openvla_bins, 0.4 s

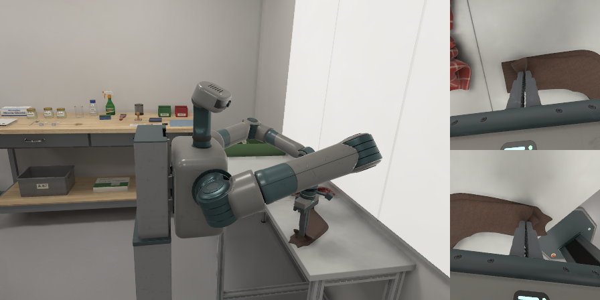R 327 345 1299, -4 95 31, -66 21 -72, 3. L 409 267 1549, 10 94 34, 20 31 -93, 4. Base. Camera 1536, 4 -95 -31

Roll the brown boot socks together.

124 132 129 128 128 128 0 124 132 129 128 128 128 12 128 128 128
